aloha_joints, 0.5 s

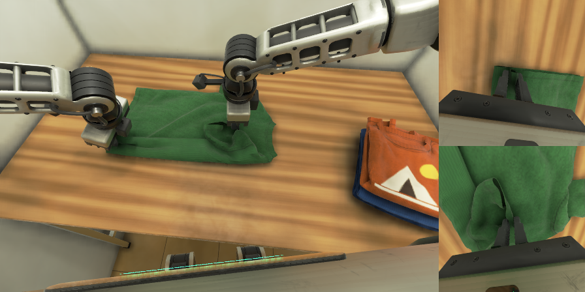R joints 92 25 -113 99 -101 68 -5, 447 -83 831, 14 -3 -99, 98 -12 14, 11. L joints 91 44 -116 113 -118 78 150, 431 230 826, 24 27 -93, 94 -31 15, 16. Torso joints 390. Base. Head -6 57. Camera 109 -7 1249, 54 -5 -84, -10 -99 0
[1.592, 0.761, -2.031, 1.970, -2.065, 1.360, 2.615, 0.15, 1.611, 0.429, -1.974, 1.735, -1.755, 1.179, -0.087, 0.10, 0.390, 0.000, 0.000, 0.000, -0.101, 1.001]

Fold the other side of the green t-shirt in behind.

[1.593, 0.740, -2.013, 1.918, -2.039, 1.355, 2.582, 0.31, 1.606, 0.420, -1.960, 1.661, -1.718, 1.182, -0.162, 0.31, 0.390, 0.000, 0.000, 0.000, -0.102, 1.000]
